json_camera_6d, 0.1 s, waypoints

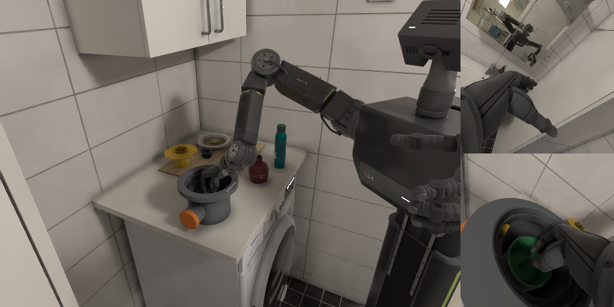R -72 132 971, -13 91 39, -80 -33 50, 6, tips 12 29 104, 18 49 106, 3 47 106, -10 42 103, -23 43 92. L 176 11 281, -95 1 32, 27 -53 81, 81, tips 13 10 103, 18 -89 104, 3 -89 105, -11 -90 102, -24 -88 86. Base. Camera 1538, -3 -89 -46
{"right": {"position": [-0.072, 0.132, 0.971], "rotation": [-0.587, 0.242, -0.773, -0.799, -0.331, 0.503], "gripper": 0.006, "thumb": [0.012, 0.029, 0.104], "index": [0.018, 0.049, 0.106], "middle": [0.003, 0.047, 0.106], "ring": [-0.010, 0.042, 0.103], "little": [-0.023, 0.043, 0.092]}, "left": {"position": [0.176, 0.011, 0.281], "rotation": [-0.171, -0.850, -0.499, 0.266, -0.527, 0.807], "gripper": 0.081, "thumb": [0.013, 0.010, 0.103], "index": [0.018, -0.089, 0.104], "middle": [0.003, -0.089, 0.105], "ring": [-0.011, -0.090, 0.102], "little": [-0.024, -0.088, 0.086]}, "base": [0.000, 0.000, 0.000]}

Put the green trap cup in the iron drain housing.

{"right": {"position": [-0.072, 0.128, 0.968], "rotation": [-0.586, 0.243, -0.773, -0.799, -0.330, 0.503], "gripper": 0.008, "thumb": [0.012, 0.028, 0.104], "index": [0.018, 0.050, 0.106], "middle": [0.003, 0.048, 0.106], "ring": [-0.010, 0.044, 0.103], "little": [-0.024, 0.045, 0.092]}, "left": {"position": [0.175, 0.012, 0.281], "rotation": [-0.171, -0.850, -0.498, 0.266, -0.527, 0.807], "gripper": 0.081, "thumb": [0.013, 0.010, 0.103], "index": [0.018, -0.089, 0.104], "middle": [0.003, -0.089, 0.105], "ring": [-0.011, -0.090, 0.102], "little": [-0.024, -0.088, 0.086]}, "base": [0.000, 0.000, 0.000]}
